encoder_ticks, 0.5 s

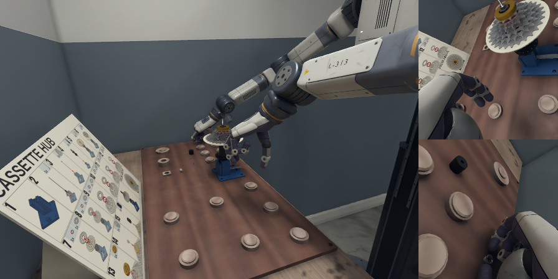R joints 46 36 -72 59 39 -25 12, 668 -299 828, 15 -21 -96, 90 43 5, 10, tips 17 29 106, 18 65 108, 6 44 74, -10 40 66, -22 39 60. L joints 51 59 -83 121 30 -51 52, 462 178 963, 0 0 -100, -91 42 0, 61, tips 15 -8 124, 24 -85 125, 6 -85 125, -10 -40 66, -21 -39 60. Torso joints 855. Base. Camera 488 693 1210, 13 -93 -34, -99 -13 -5
2571,2456,1232,2714,2493,1759,2179,10,17,29,106,18,65,108,6,44,74,-10,40,66,-22,39,60,2625,2718,1109,3420,2392,1463,2635,61,15,-8,124,24,-85,125,6,-85,125,-10,-40,66,-21,-39,60,855,0,0,2048

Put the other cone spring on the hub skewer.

2570,2456,1232,2713,2493,1760,2179,2,17,34,106,19,56,108,6,44,74,-10,40,67,-21,39,60,2626,2717,1109,3419,2392,1463,2635,62,15,-8,124,23,-85,125,6,-85,126,-10,-41,65,-21,-39,60,855,0,0,2048
